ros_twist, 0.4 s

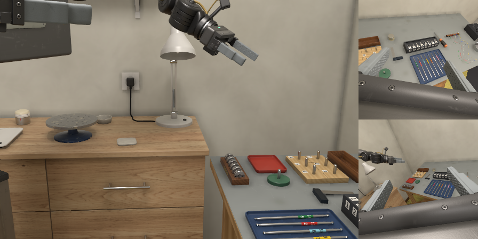R 419 -109 515, 31 95 -7, 94 -31 -11, 110. L 421 503 398, 86 8 -50, 10 -100 1, 110. Camera 785 -427 513, -50 82 -28, 85 52 1

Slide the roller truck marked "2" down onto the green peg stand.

right_twist: {linear: {x: 0.000, y: 0.000, z: 0.000}, angular: {x: 0.00, y: 0.00, z: 0.00}}
right_gripper: {position: 0.110}
left_twist: {linear: {x: 0.000, y: 0.099, z: -0.144}, angular: {x: 0.00, y: 0.06, z: 0.69}}
left_gripper: {position: 0.110}
